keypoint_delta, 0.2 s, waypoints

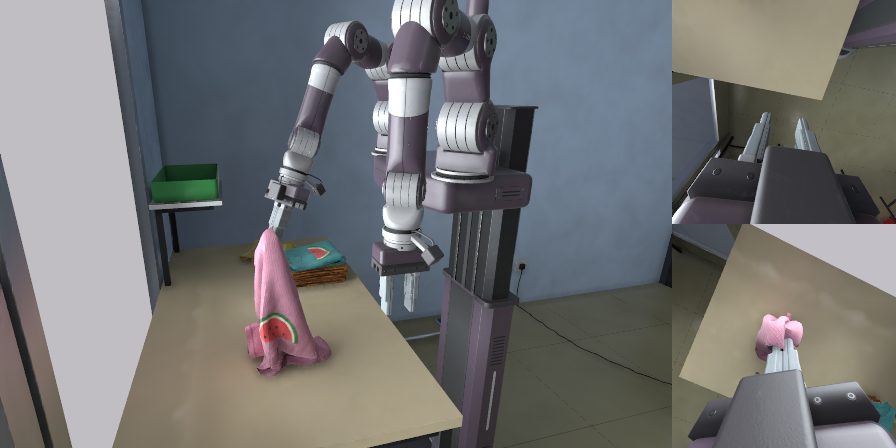R -145 312 920, -32 92 -24, -76 -9 64, 3. L 118 378 692, 0 100 -1, 96 0 27, 37. Base. Camera 639, 0 30 95, 100 0 0

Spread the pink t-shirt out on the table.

R455546486489495497496495491 L500500500 B500501500
